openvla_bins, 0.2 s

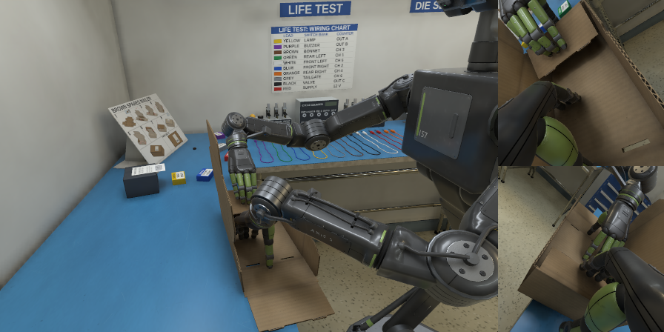R 0 83 861, 7 96 26, 20 25 -95, 79, tips 15 3 125, 21 99 126, 4 95 125, -12 94 122, -27 92 108. L 26 200 704, 2 92 38, 34 36 -87, 96, tips 16 11 123, 21 -103 125, 3 -110 124, -13 -106 122, -28 -104 102. Base. Camera 1365, -4 -93 -38

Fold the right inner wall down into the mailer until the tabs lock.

129 131 127 129 128 128 209 128 129 128 128 128 128 128 130 128 128 126 128 127 124 129 128 128 128 128 128 128 238 128 128 128 128 128 128 128 129 128 128 128 128 128 128 128 128 128 128
